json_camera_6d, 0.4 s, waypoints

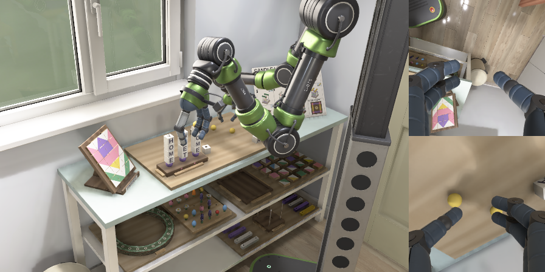R 111 -86 2111, -18 80 57, -97 -4 -24, 37, tips 0 -28 145, 12 27 146, -12 26 147. L -35 1 1165, -10 88 47, -61 32 -72, 43, tips 0 30 146, 12 -30 146, -12 -29 146. Base. Camera 1075, 3 -87 -49
{"right": {"position": [0.111, -0.086, 2.111], "rotation": [0.167, 0.596, -0.786, -0.970, -0.043, -0.239], "gripper": 0.037, "thumb": [0.000, -0.028, 0.145], "index": [0.012, 0.027, 0.146], "middle": [-0.012, 0.026, 0.147]}, "left": {"position": [-0.035, 0.001, 1.165], "rotation": [0.784, 0.356, -0.509, -0.614, 0.318, -0.723], "gripper": 0.043, "thumb": [0.000, 0.030, 0.146], "index": [0.012, -0.030, 0.146], "middle": [-0.012, -0.029, 0.146]}, "base": [0.000, 0.000, 0.000]}

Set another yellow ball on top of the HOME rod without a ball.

{"right": {"position": [0.146, -0.073, 2.149], "rotation": [0.378, 0.592, -0.712, -0.910, 0.096, -0.403], "gripper": 0.037, "thumb": [0.000, -0.028, 0.146], "index": [0.012, 0.027, 0.147], "middle": [-0.012, 0.027, 0.147]}, "left": {"position": [-0.035, 0.001, 1.165], "rotation": [0.784, 0.357, -0.508, -0.614, 0.317, -0.723], "gripper": 0.043, "thumb": [0.000, 0.030, 0.146], "index": [0.012, -0.029, 0.146], "middle": [-0.012, -0.028, 0.146]}, "base": [0.000, 0.000, 0.000]}
